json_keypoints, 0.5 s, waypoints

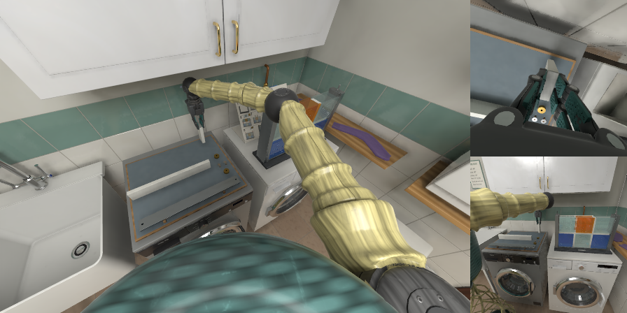R 934 96 1010, 1 0 -100, 36 -93 0, 19. Base. Head -8 48. Camera 129 -11 1592, 66 -9 -75, -14 -99 0
{"arm": {"points": [933.2, 95.9, 1130.1, 926.8, 113.8, 1010.0, 940.9, 77.8, 1010.1]}, "base": [0.0, 0.0, 0.000], "head": [-0.141, 0.841]}

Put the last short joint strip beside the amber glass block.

{"arm": {"points": [791.4, -61.0, 1186.9, 814.3, -44.8, 1069.2, 825.2, -73.6, 1071.4]}, "head": [-0.141, 0.840]}
